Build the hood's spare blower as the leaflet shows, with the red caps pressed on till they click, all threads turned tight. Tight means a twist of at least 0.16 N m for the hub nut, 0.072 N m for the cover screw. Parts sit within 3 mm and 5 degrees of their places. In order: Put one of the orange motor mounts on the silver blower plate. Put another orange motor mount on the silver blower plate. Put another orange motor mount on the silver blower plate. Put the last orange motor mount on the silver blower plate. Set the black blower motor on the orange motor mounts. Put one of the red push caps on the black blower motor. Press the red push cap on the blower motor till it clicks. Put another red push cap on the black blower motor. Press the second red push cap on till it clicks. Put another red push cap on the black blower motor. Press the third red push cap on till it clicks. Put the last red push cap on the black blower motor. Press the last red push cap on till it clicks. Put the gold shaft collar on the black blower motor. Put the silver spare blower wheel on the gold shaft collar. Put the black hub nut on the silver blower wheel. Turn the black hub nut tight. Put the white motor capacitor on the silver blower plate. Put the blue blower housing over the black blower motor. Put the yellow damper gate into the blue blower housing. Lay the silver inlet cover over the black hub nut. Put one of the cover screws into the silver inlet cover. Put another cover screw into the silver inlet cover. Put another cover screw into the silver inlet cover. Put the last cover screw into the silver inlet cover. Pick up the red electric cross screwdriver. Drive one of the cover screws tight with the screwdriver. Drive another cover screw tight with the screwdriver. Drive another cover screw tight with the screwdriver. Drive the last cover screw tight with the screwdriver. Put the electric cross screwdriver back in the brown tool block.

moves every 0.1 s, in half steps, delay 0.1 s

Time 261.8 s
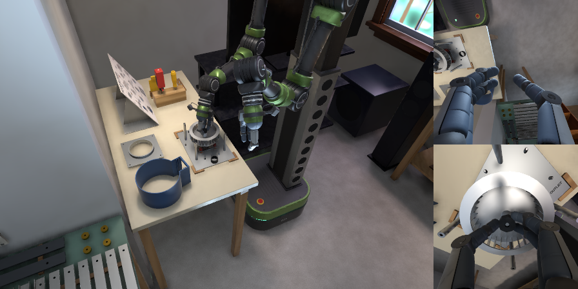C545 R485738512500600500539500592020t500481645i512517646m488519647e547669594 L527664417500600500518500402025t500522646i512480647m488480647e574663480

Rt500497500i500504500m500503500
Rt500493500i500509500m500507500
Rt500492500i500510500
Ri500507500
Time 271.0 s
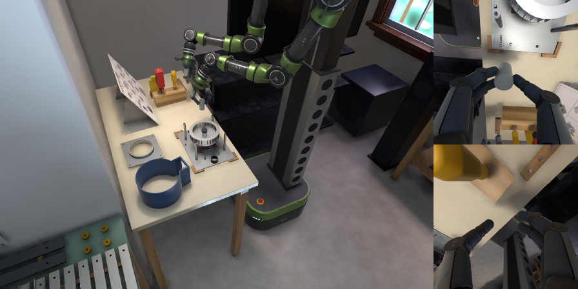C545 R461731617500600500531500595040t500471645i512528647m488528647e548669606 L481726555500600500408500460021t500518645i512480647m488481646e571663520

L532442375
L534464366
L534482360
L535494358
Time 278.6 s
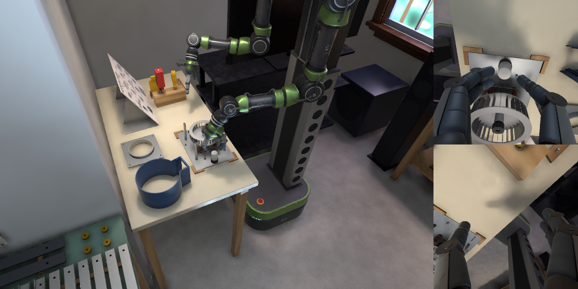C545 R467727594500600501529499596126t500426646i512571647m488570647e558669604 L499739482502600501411502455038t500528645i512473646m488473647e598669503

R539480355498496500500 L541440414498450500500
R539480355498496500500 L541440412498450500500
R539480357498496500500 L540440410498450500500
R537478358498496500500 L540440410498450500500
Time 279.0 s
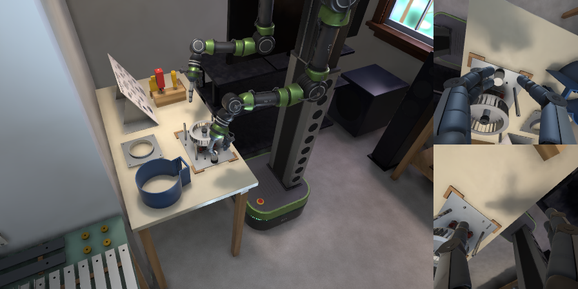C545 R472724571500600501527499596126t500425646i512574647m488574646e562669606 L504729469501600501425501434038t500528645i512473646m488473647e600669503

R537478358498496500500 L540440410498448500500
R536480362498496500500 L541440412498448500500
R533482374498496500500 L541440412498450500500
R527486400 L541440412498450500500
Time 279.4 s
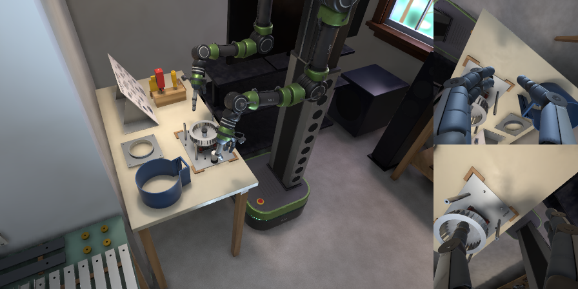C545 R478720549500600501525499597126t500425646i512574647m488574646e559669606 L510720455501600500446501416038t500528645i512473646m488473647e599669503

R521490429 L541442412500450500500
R513494460 L541440412500450500500
L539440412500450500500
L541440412498450498500
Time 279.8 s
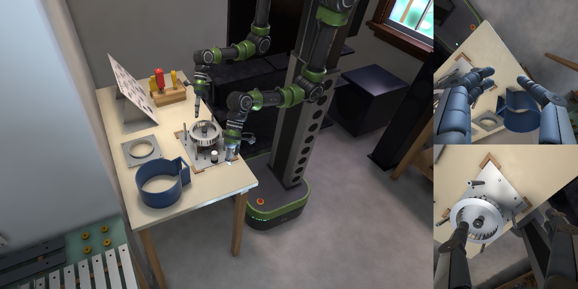C545 R481718535500600501524499597126t500425646i512574647m488574646e555669604 L516710441500600501471501404038t500528645i512473646m488473647e595669501

R502502500 L539440412498450500500
L541442414498450500500
L537444418498452500500
L531454431500460500500
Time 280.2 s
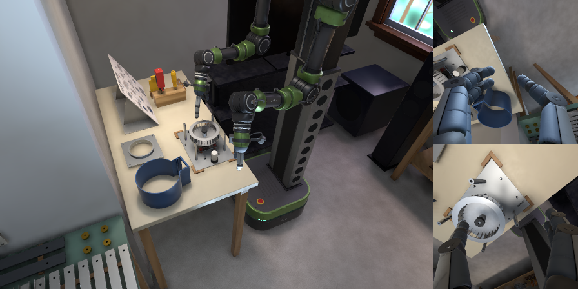C545 R482718534500600500524500597126t500425646i512574647m488574646e555669604 L522701427499600500497500400038t500528645i512473646m488473647e589669495

L524466450500472498500
L514480472500484498500
hold
hold
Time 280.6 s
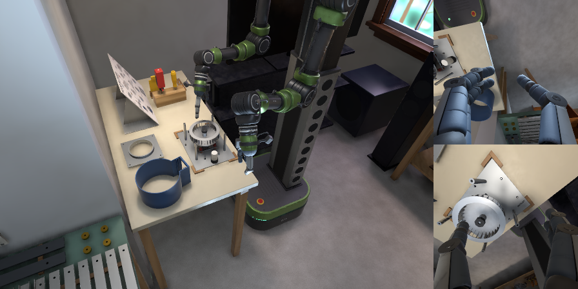C545 R482718534500600500524500597126t500425646i512574647m488574646e555669604 L527694417500600500516500401038t500528645i512473646m488473647e585667490

hold
hold
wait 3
R501502504
L501502504
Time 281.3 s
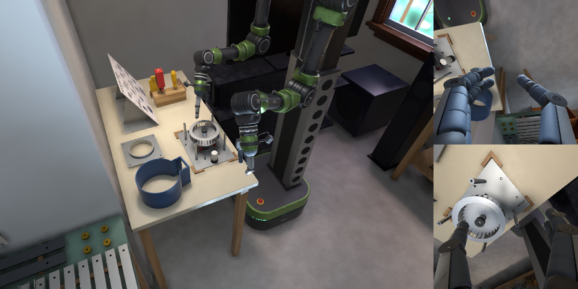C545 R482718534500600500524500597126t500425646i512574647m488574646e555669604 L527694417500600500517500401038t500528645i512473646m488473647e584667489

hold
hold
hold
L502500502
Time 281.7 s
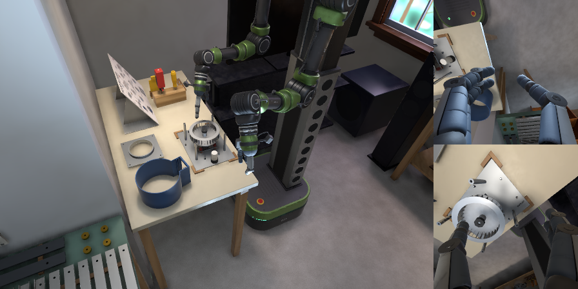C545 R482718534500600500524500597126t500425646i512574647m488574646e555669604 L527694417500600500517500401038t500528645i512473646m488473647e584667489

hold
B499496500
B494485500
B489472500
B486466500
B488472500
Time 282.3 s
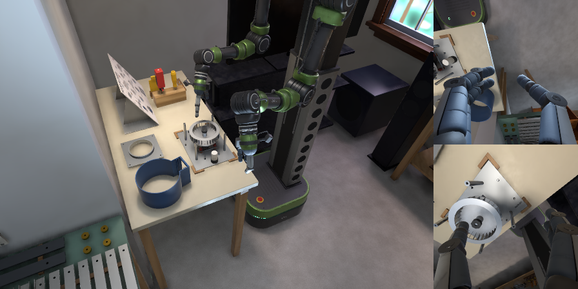C545 R481719538500600501524499597126t500425646i512574647m488574646e555669610 L527695421500600501517501401038t500528645i512473646m488473647e584667495

B494485500
B503497500
B513501500
B524501500
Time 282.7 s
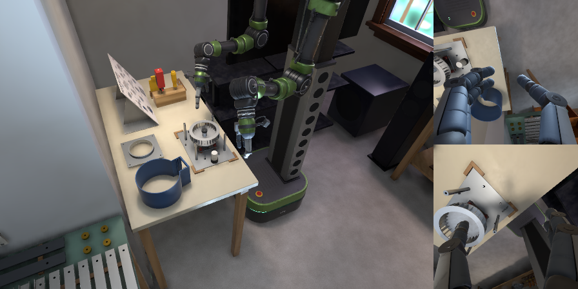C545 R481718552500600499524501597126t500425646i512574647m488574646e554669618 L526692435500600499517499401038t500528645i512473646m488473647e583667504

B533500501
B541498500
B546496500
B551495500
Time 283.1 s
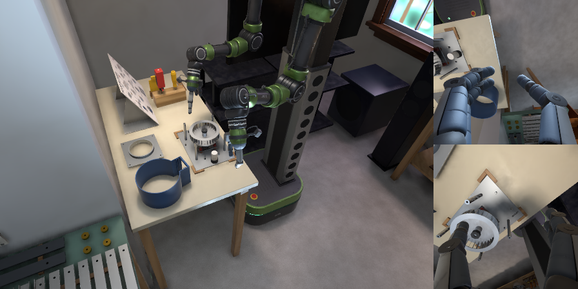C545 R470718542500600501524499597126t500425646i512574647m488574646e542669613 L516694425500600500517500401038t500528645i512473646m488473647e572667498

B555496500
B557497500
B557497500
B555497501
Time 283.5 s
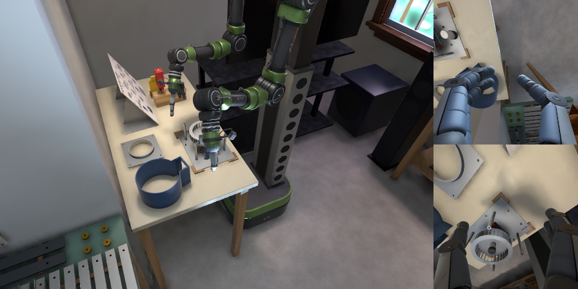C545 R448718537500600500524500597126t500425646i512574647m488574646e521669605 L494694419500600500517500401038t500528645i512473646m488473647e551667491

B552497501
B548498500
B541498500
B533498500
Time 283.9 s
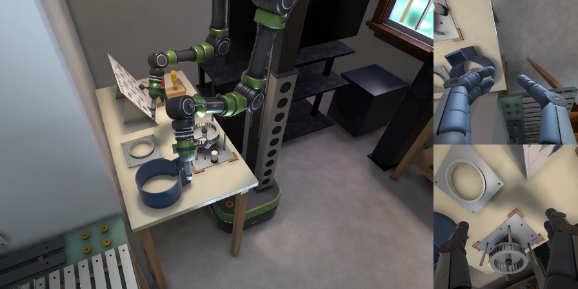C545 R428719528500600500524500597126t500425646i512574647m488574646e501669598 L473694411500600500517500401038t500528645i512473646m488473647e531667483

B525498500
B516499500
hold
hold
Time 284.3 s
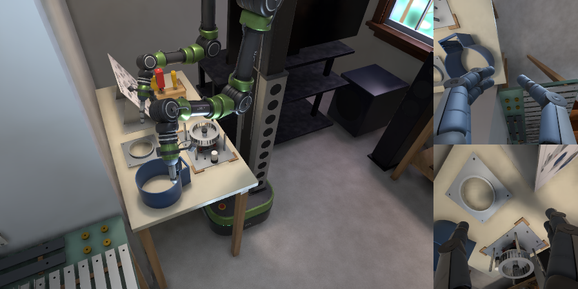C545 R417719524500600500524500597126t500425646i512574647m488574646e491669594 L463694407500600500517500401038t500528645i512473646m488473647e521667480

hold
hold
hold
hold
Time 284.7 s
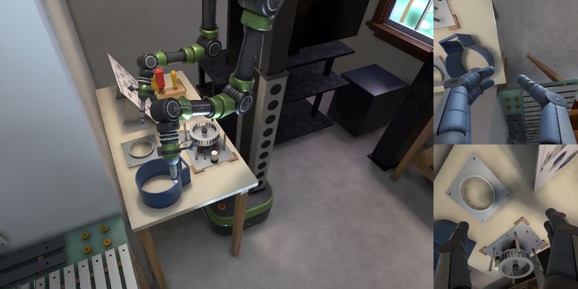C545 R419718524500600500524500597126t500425646i512574647m488574646e491669594 L464694407500600500517500401038t500528645i512473646m488473647e521667480

hold
hold
hold
R504500501
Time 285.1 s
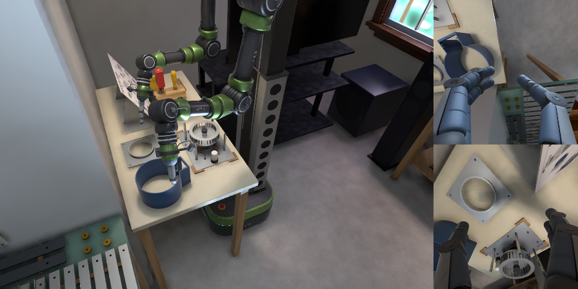C545 R417719524500600500524500597126t500425646i512574647m488574646e490669594 L463694407500600500517500401038t500528645i512473646m488473647e520667479

R505500491
R507502475
R513504446500498500500
R519506419
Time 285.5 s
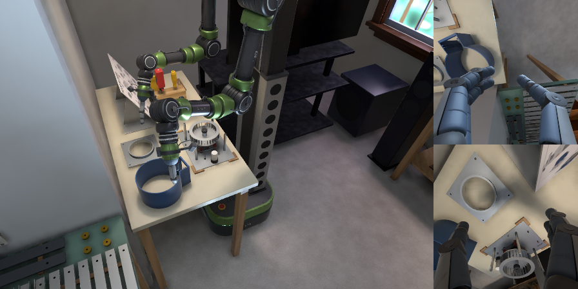C545 R418718523500600500524500597126t500425646i512574647m488574646e490669593 L463694407500600500517500401038t500528645i512473646m488473647e521667479

R526504394
R532504379500496500500
R535504368
R536504366498496500500
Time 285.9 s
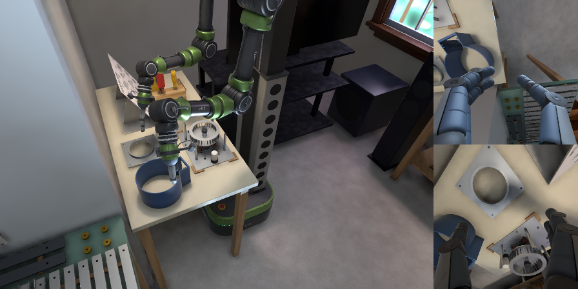C545 R421719508500600501523499597126t500425646i512574647m488574646e485669588 L463694407500600500517500401038t500528645i512473646m488473647e520667479

R536506364498496500500
R536506364
R536504366498496500500
R536504366
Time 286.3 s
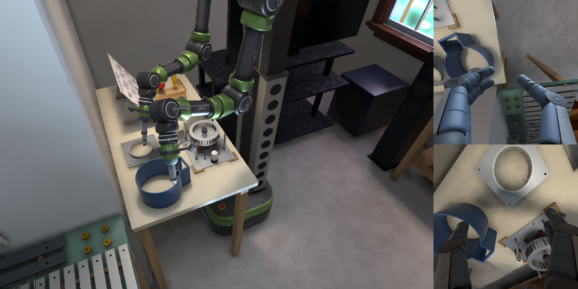C545 R427720487500600501521499598126t500425646i512574647m488574646e479667576 L463694407500600500517500401038t500528645i512473646m488473647e521667479

R536504366498496500500
R536504366498496500500
R536504366
R535506370498496500500
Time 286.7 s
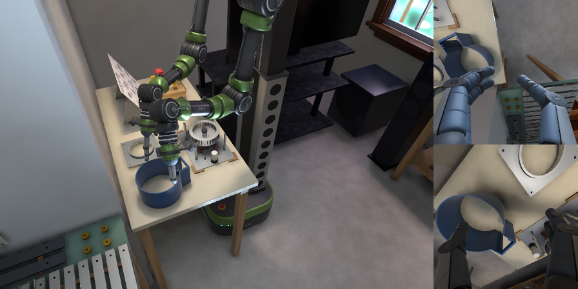C545 R432721465500600501519499598126t500425646i512574647m488574646e474661560 L463694407500600500517500401038t500528645i512473646m488473647e521667479

R531516385
R526528408
R516536441498498500500
R510536470 L501500504
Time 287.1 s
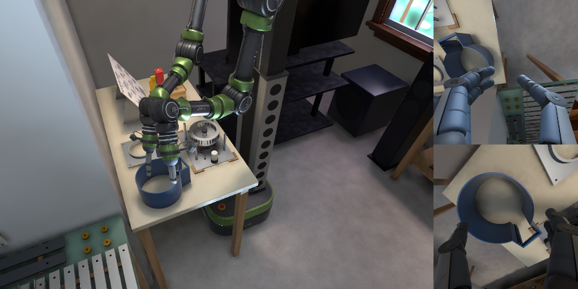C545 R437723446500600501517499599126t500425646i512574647m488574646e471652543 L463694407500600500517500401038t500528645i512473646m488473647e521667479

R505526491
hold
R500506502
hold
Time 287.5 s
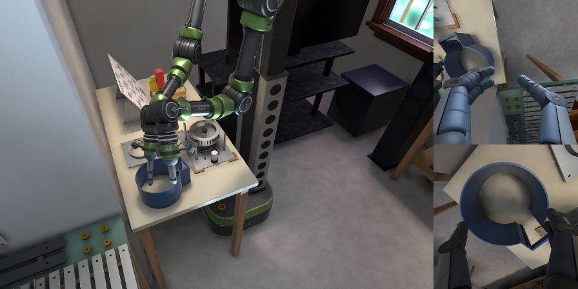C545 R438727442500600500517500599126t500425646i512574647m488574646e470648537 L463694407500600500517500401038t500528645i512473646m488473647e521667480

hold
hold
hold
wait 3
R503500504
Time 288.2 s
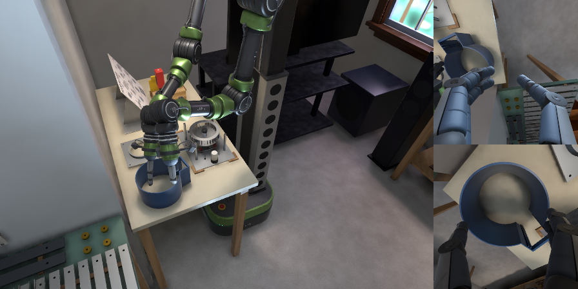C545 R438727442500600500516500599126t500425646i512574647m488574646e470647537 L463694407500600500517500401038t500528645i512473646m488473647e521667479

hold
hold
R501500504
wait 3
R504512503
R507524505500498500500
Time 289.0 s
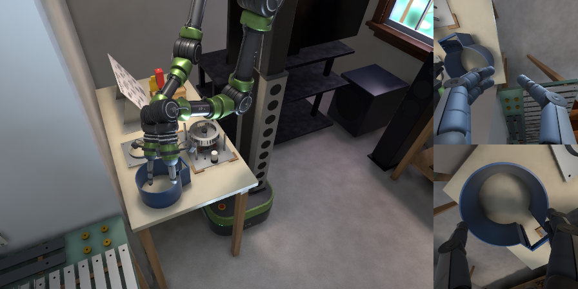C545 R438727442500600500516500599126t500425646i512574647m488574646e470648538 L463694407500600500517500401038t500528645i512473646m488473647e521667479

R509540505
R509548505500498500500
R507550505500498500500
R504542503
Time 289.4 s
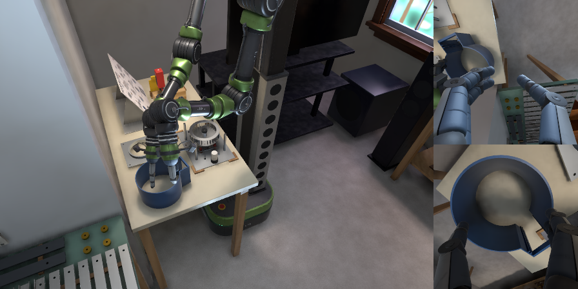C545 R439733443500600500516500599126t500425646i512574647m488574646e470646536 L463694407500600500517500401038t500528645i512473646m488473647e521667479

R502528502
hold
hold
hold
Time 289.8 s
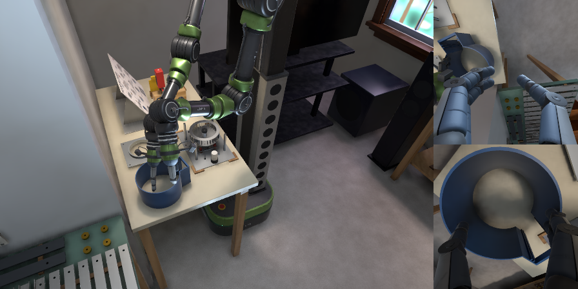C545 R439738442500600500515500599126t500425646i512574647m488574646e469643533 L463694407500600500517500401038t500528645i512473646m488473647e521667480

hold
Rt500488494i500506497m500507497
Rt500481489i500515492m500515492
Ri500515492
Ri500515492m500515492
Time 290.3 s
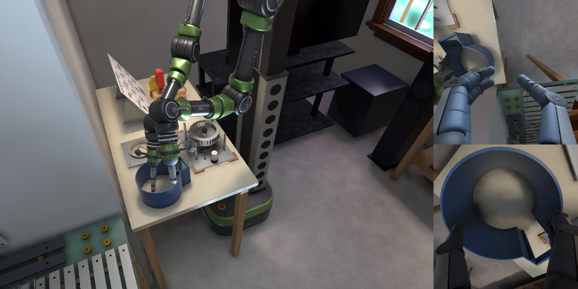C545 R439738442500600500515500599126t500415641i512579644m488577645e468643532 L463694407500600500517500401038t500528645i512473646m488473647e521667480

Rt500483488i500515492m500515492
Rt500480486m500515492
hold
hold
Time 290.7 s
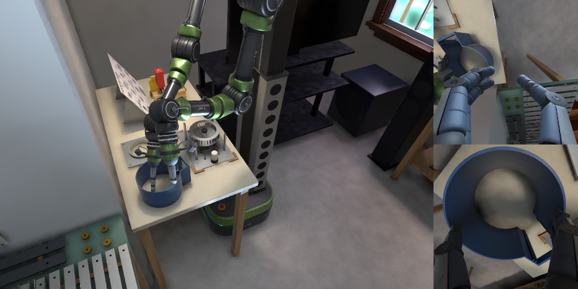C545 R439738442500600499515501599126t500416642i512580645m488578644e469643533 L463694407500600500517500401038t500528645i512473646m488473647e521667480

Rm500515492
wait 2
R500490502
R501476504
R501452506500496500500
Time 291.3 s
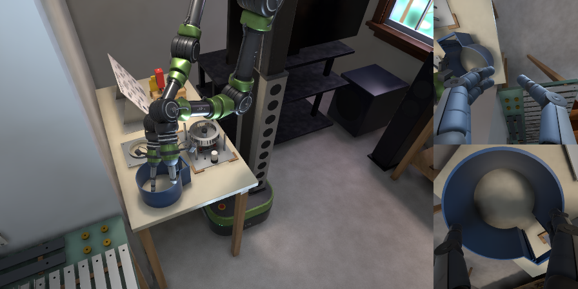C545 R440738443500600500515500599126t500415641i512578645m488577645e469643533 L463694407500600500517500401038t500528645i512473646m488473647e521667479

R504432514500492500500
R508416531500480500500
R513408553500468500500
R515406569500456500500
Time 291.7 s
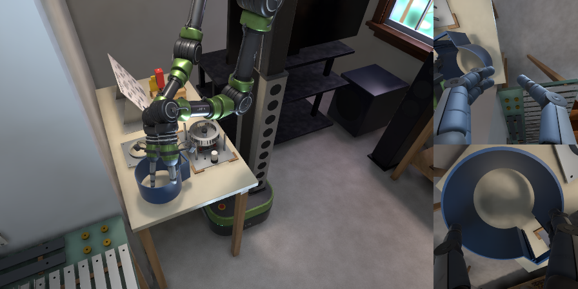C545 R440729444500600500511500599126t500415641i512578645m488577645e471650540 L463694407500600500517500401038t500528645i512473646m488473647e521667480

R516406576500450500500
R519408578500448498500
R519410578500448498500
R523414580500448498500
